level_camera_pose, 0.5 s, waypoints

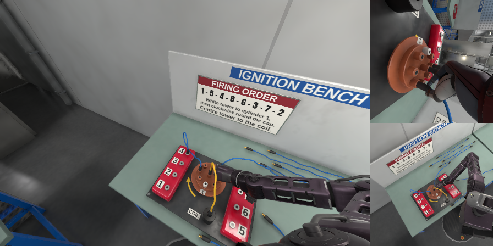R 162 626 307, 9 66 75, -99 12 1, 2, tips 7 27 104, 14 47 105, 6 38 53, -8 35 47, -18 35 43. Base. Camera 1568, 0 71 70, 100 0 0
R540657327509566575401512501002t500500500i500500500m500500500r500500500l500500500 B500500500

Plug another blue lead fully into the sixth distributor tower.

R540656327510566575401513501013t505495501i498512500m500498508r500499507l501498507
